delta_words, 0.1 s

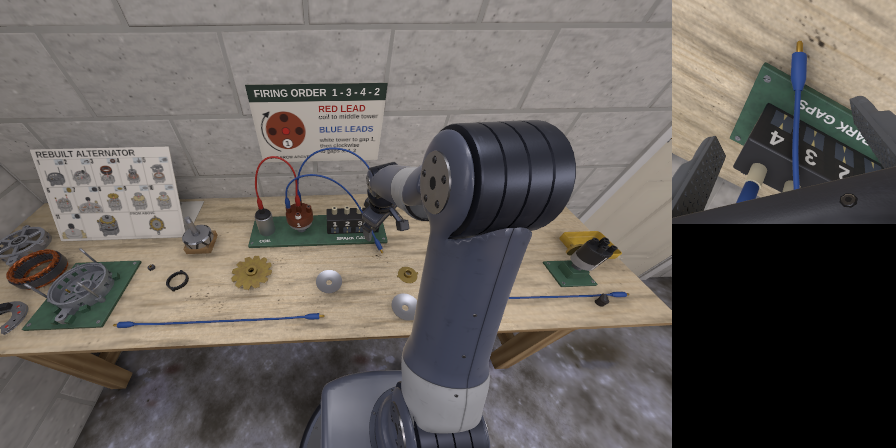R 131 545 525, 10 95 30, -67 29 -69, 98. Base. Head -2 46. Camera 663, 0 72 69, 100 0 0

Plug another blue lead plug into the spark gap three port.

R right 37 down 16 near 4 tipnear 3 ccw 6 tipright 1 B500500500
